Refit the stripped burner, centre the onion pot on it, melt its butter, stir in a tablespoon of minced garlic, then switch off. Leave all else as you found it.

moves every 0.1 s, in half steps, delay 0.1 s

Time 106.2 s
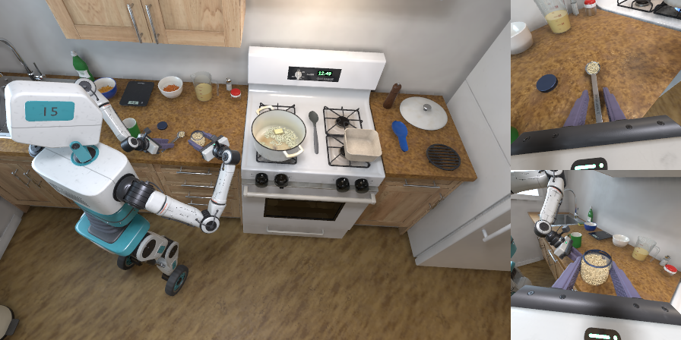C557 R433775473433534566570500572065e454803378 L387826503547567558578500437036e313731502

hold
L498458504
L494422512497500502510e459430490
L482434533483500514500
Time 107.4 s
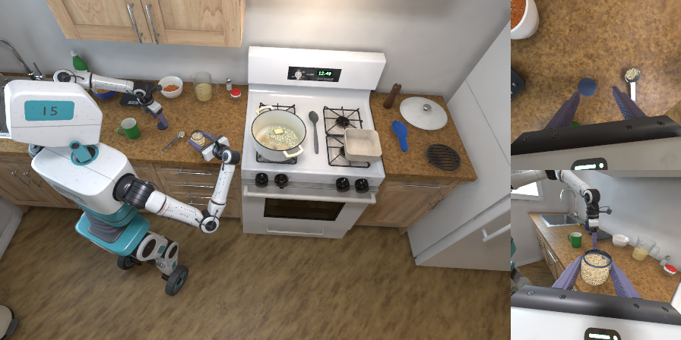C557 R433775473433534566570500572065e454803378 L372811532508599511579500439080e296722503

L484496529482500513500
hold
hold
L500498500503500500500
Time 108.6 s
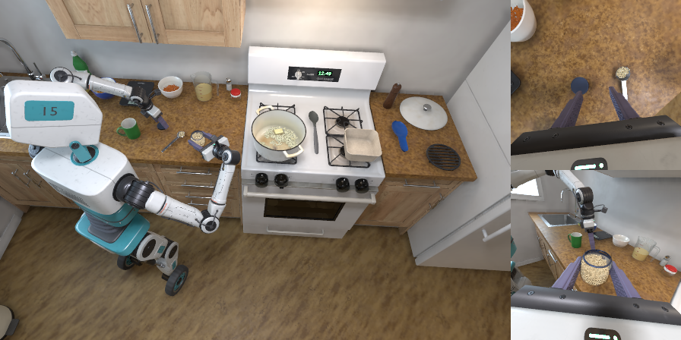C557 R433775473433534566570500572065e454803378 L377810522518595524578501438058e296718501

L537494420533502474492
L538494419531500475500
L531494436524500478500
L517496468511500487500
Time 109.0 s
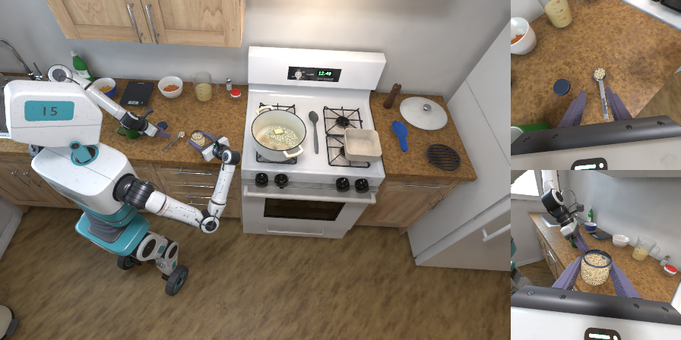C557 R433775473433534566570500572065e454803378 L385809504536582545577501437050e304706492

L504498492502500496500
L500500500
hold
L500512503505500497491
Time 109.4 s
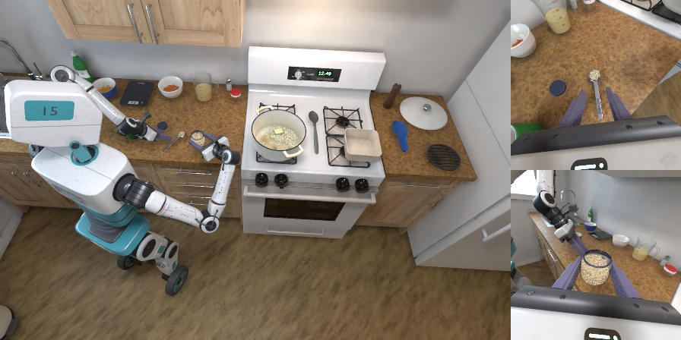C557 R433775473433534566570500572065e454803378 L386808502539579548577500437050e307706491

L502538506512500489500
L503556505517500486484
L504556502517498486500
L503550500512498489500e538556512
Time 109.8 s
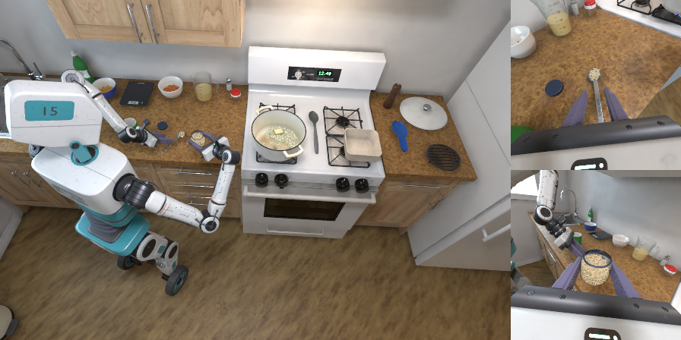C557 R433775473433534566570500572065e454803378 L387817503544571555577500437034e311714495

L503542500507500495500e527540508
L500532500e515528507
L500518500e508516504
L498508501e501504502
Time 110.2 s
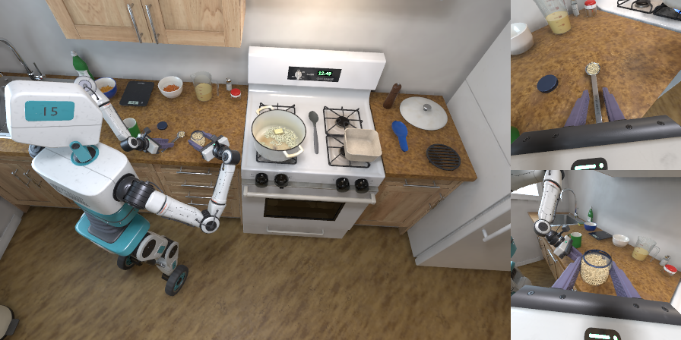C557 R433775473433534566570500572065e454803378 L387826503547567558578500437034e317724497

hold
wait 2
L500500500500500500466
hold
hold
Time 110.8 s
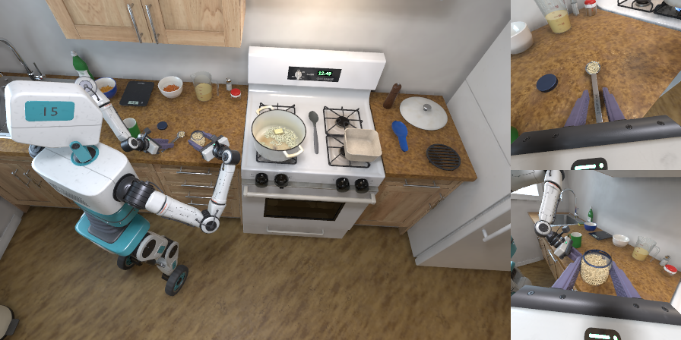C557 R433775473433534566570500572065e454803378 L387826503547567558578500437034e318725497

hold
hold
hold
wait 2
L502454499
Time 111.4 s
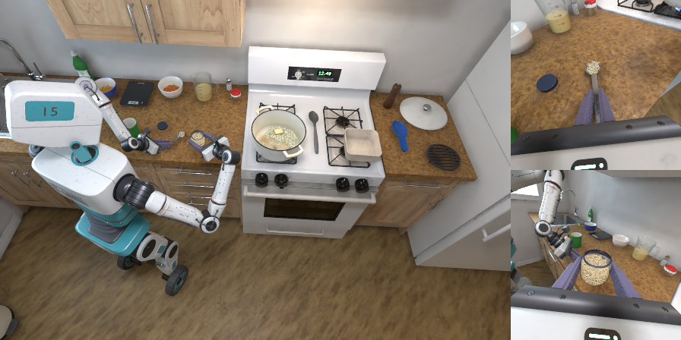C557 R433775473433534566570500572065e454803378 L387826503547567558578500437013e318725497

L499408498e461424479
L493390497e449408470
R494498502502500499500 L488392494500500500500e442416467
R473498521510502490500 L477400489495502503500e429420462
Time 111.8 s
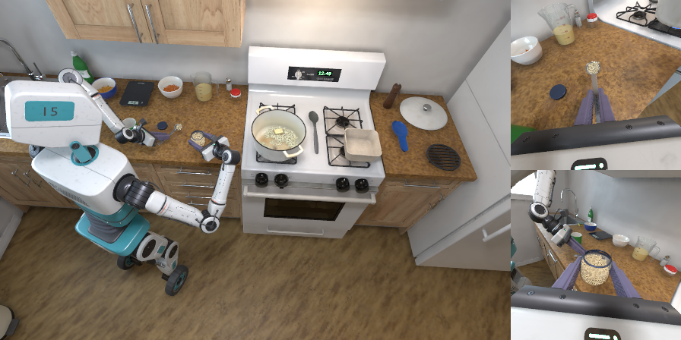C557 R433775473433534566570499572065e454803378 L386807503547567558578500437013e310712493

R447496540519502482500 L464406481491502509500
R435490546523500477500 L454410474486502512500
R436490548523500477500 L448414468485504513500
R437492550524500478500 L445416468485504513500
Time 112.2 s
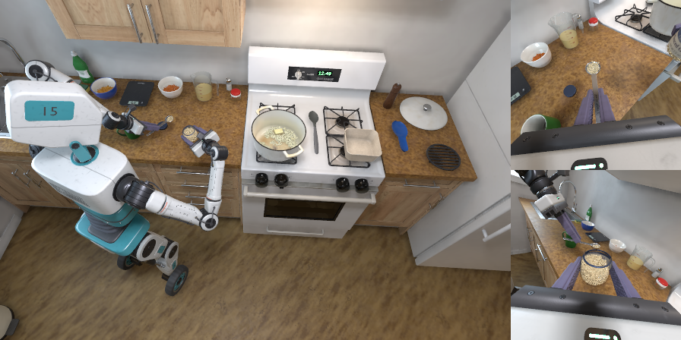C557 R422774481438534571569480570065e452805382 L377786498543574551576500436013e292695484

R436492548524500478500 L442420467484504516500
R436490548524500478500e481514543 L440420467484504516500
R436490548524500478500 L440420467483504514500
R434490549524500478500 L440420464483504514500e441518500
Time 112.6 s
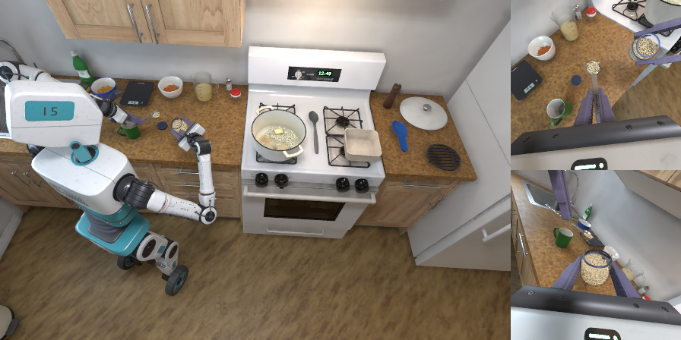C557 R409773491443531576564459565065e449808390 L366770491537583542574501433013e271692478

R436490548525500477500 L441420466484504516500e458518503
R436490548525500477500 L445424475484504516500e473510497
R436492548523500477500 L453434482484504516500e485502493
R436490548523500477500 L471462491490502510500
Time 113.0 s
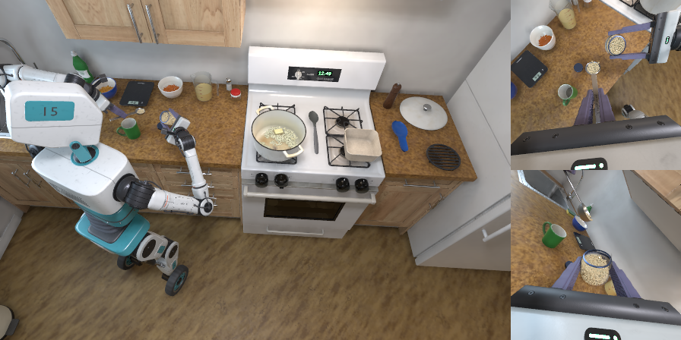C557 R393770503449526582553435554065e444810400 L352750483528591529571500430013e260695478

R436490548524500478500 L494490502
R436490548524500478500 L517514520500498503500
R440490543521500478500 L530528532
R464494528514500485500 L523522525
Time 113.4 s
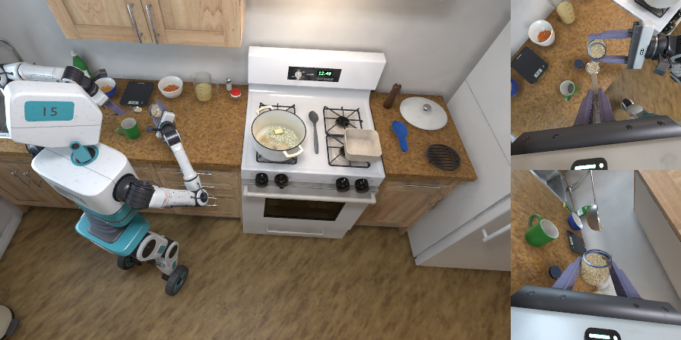C557 R378768513453520586540418541065e437811411 L353749485525593526571500430013e261695478

L507506510
L500498500
R502500499
hold
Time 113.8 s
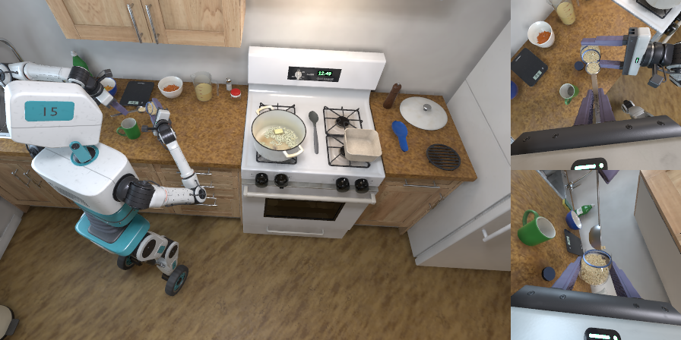C557 R375768516453518587537415538065e434811415 L355751487525593526571500430013e264696480

hold
hold
hold
hold
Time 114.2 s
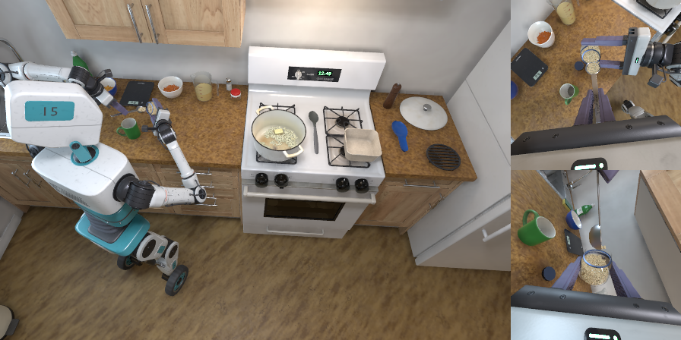C557 R375768516453518587537415538065e434811415 L355751487525593526571500430013e264695480

hold
hold
hold
hold
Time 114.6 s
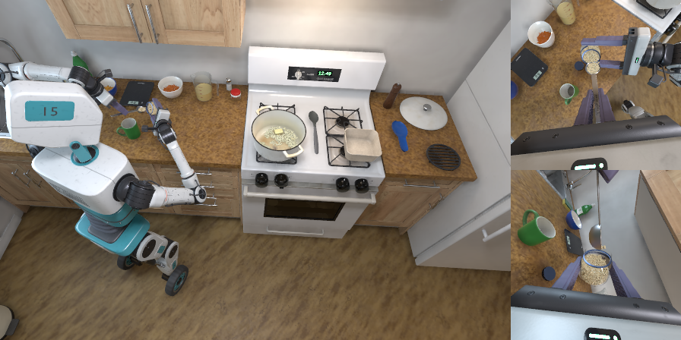C557 R376768516453518587537415538065e434811415 L355751487525593526571500430013e264695480

hold
hold
hold
hold
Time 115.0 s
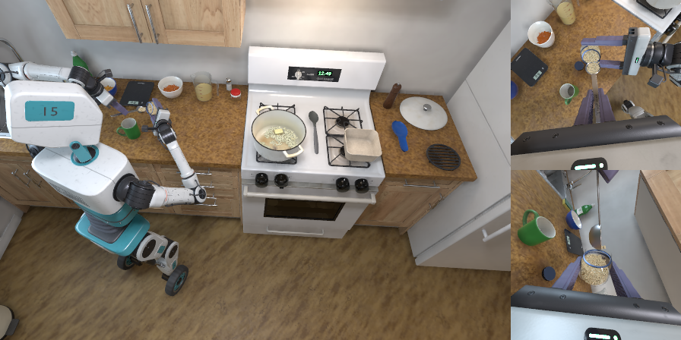C557 R376768516453518587537415538065e434811415 L355751487525593526571500430013e264695480

hold
hold
hold
hold
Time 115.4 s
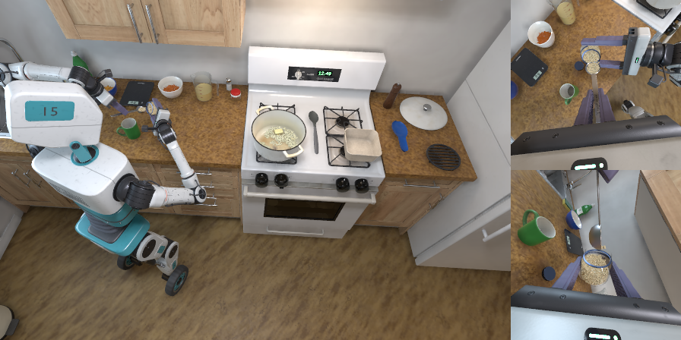C557 R376768516453518587537415538065e434811415 L355751487525593526571500430013e264695480

hold
hold
hold
hold
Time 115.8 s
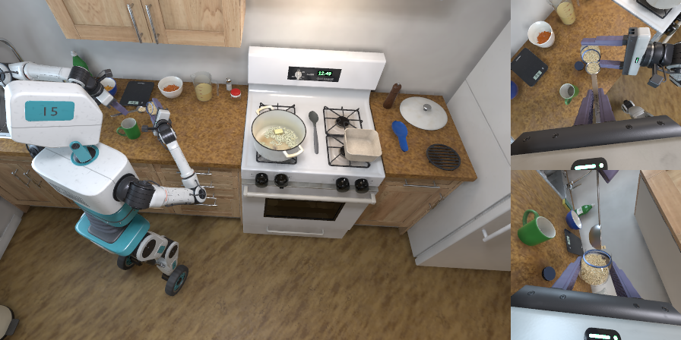C557 R376768516453518587537415538065e434811415 L355751487525593526571500430013e264695480

hold
hold
hold
hold
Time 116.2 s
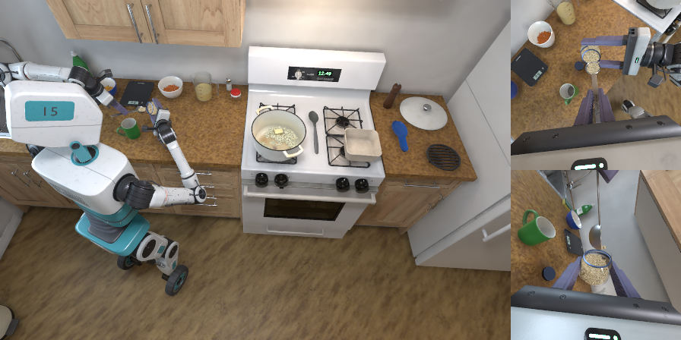C557 R376768516453518587537415538065e434811415 L355751487525593526571500430013e264695480

hold
hold
hold
hold
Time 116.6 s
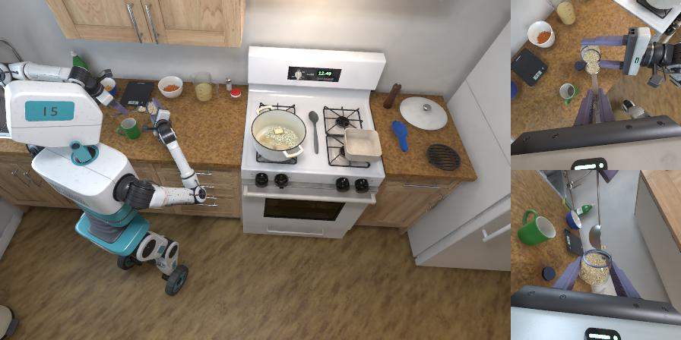C557 R376768516453518587537415538065e434811415 L355751487525593526571500430013e264695480

hold
hold
hold
hold
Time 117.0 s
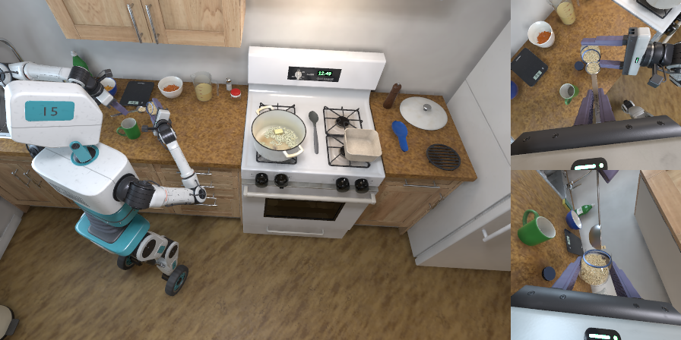C557 R376768516453518587537415538065e434811415 L355751487525593526571500430013e264695480

hold
hold
hold
hold
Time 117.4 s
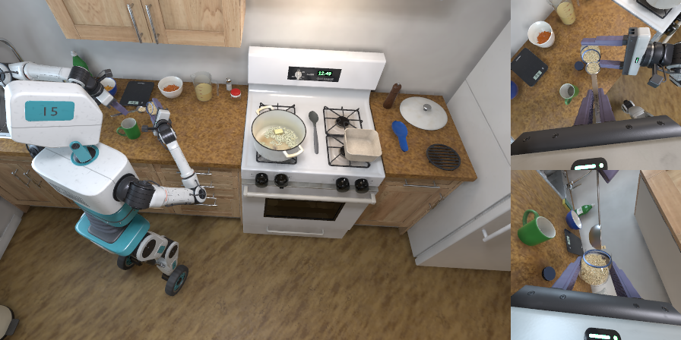C557 R376768516453518587537415538065e434811415 L355751487525593526571500430013e264695480

hold
hold
hold
hold
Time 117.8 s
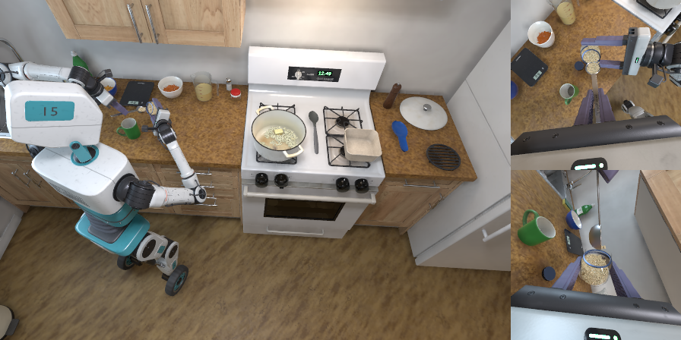C557 R376768516453518587537415538065e434811415 L355751487525593526571500430013e264695480

hold
hold
hold
hold
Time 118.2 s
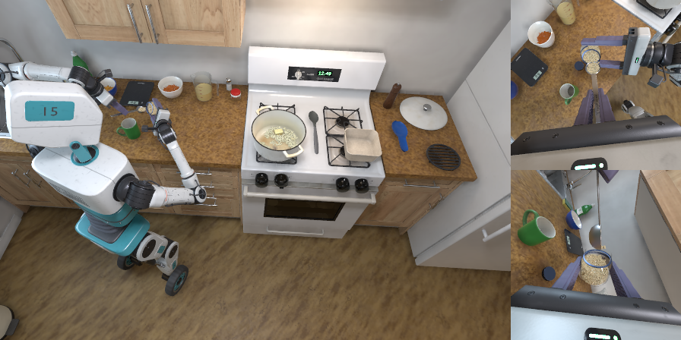C557 R376768516453518587537415538065e434811415 L355751487525593526571500430013e264695480

hold
hold
hold
hold
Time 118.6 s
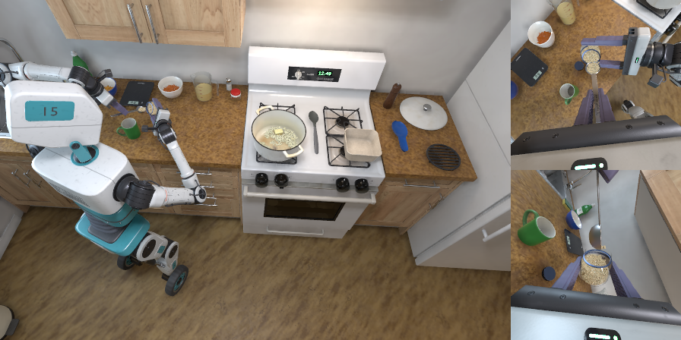C557 R376768516453518587537415538065e434811415 L355751487525593526571500430013e264695480

hold
hold
hold
hold
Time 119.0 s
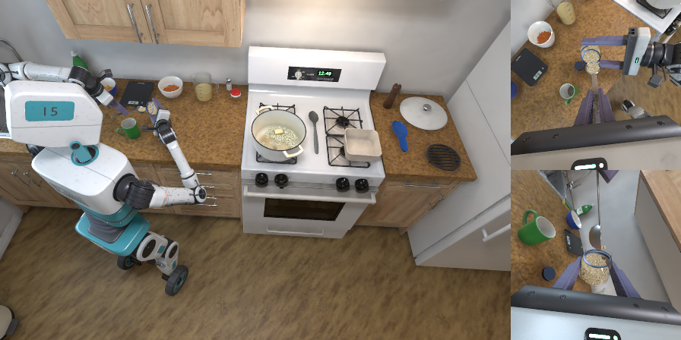C557 R376768516453518587537415538065e434811415 L355751487525593526571500430013e264695480

hold
hold
hold
hold
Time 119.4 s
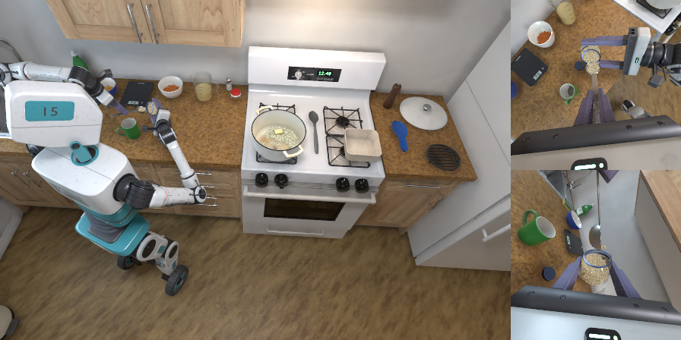C557 R376768516453518587537415538065e434811415 L355751487525593526571500430013e264695480

hold
hold
hold
hold
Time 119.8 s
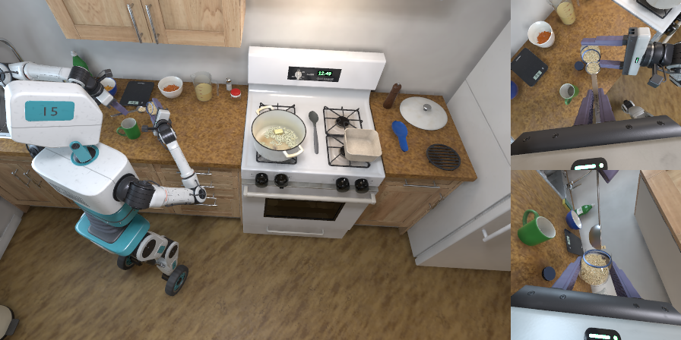C557 R376768516453518587537415538065e434811415 L355751487525593526571500430013e264695480

hold
hold
hold
hold
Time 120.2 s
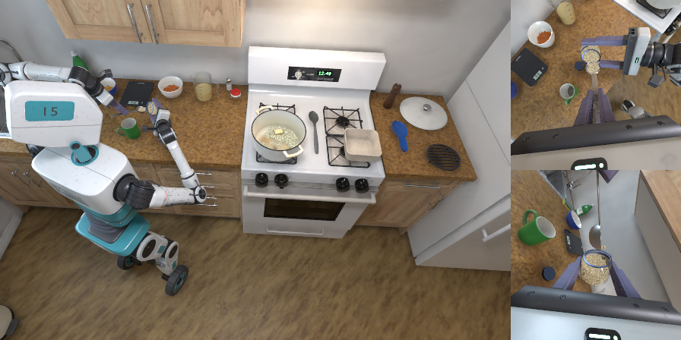C557 R376768516453518587537415538065e434811415 L355751487525593526571500430013e264695480

hold
hold
hold
hold
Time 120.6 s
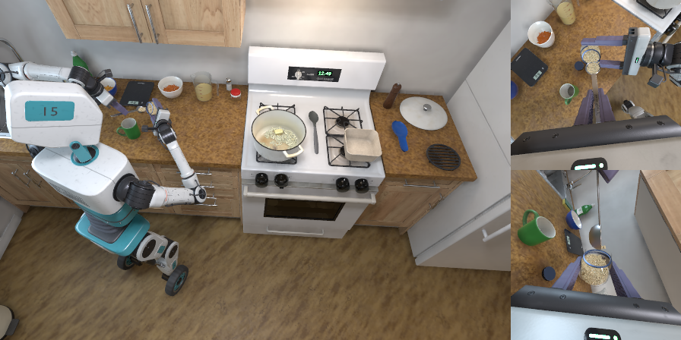C557 R376768516453518587537415538065e434811415 L355751487525593526571500430013e264695480

hold
hold
hold
hold
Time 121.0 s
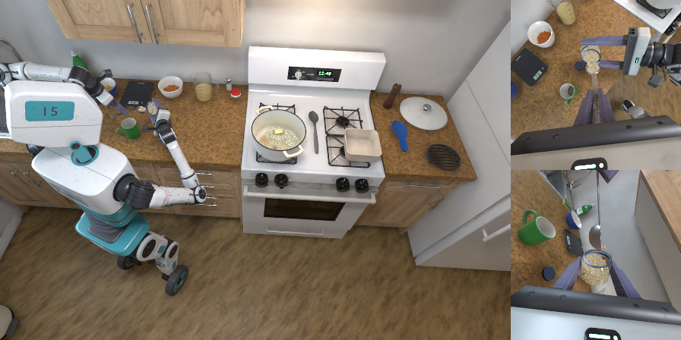C557 R376768516453518587537415538065e434811415 L355751487525593526571500430013e264695480

hold
hold
hold
hold
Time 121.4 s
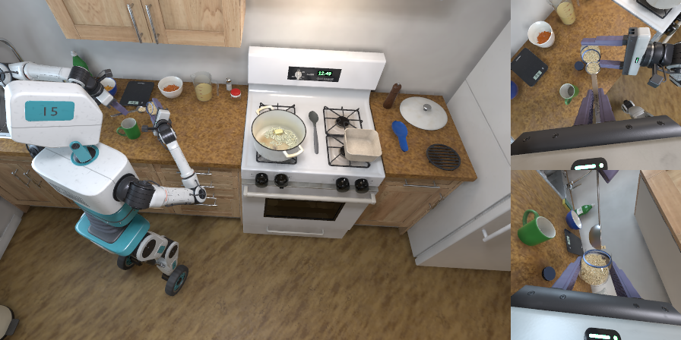C557 R376768516453518587537415538065e434811415 L355751487525593526571500430013e264695480

hold
hold
hold
hold
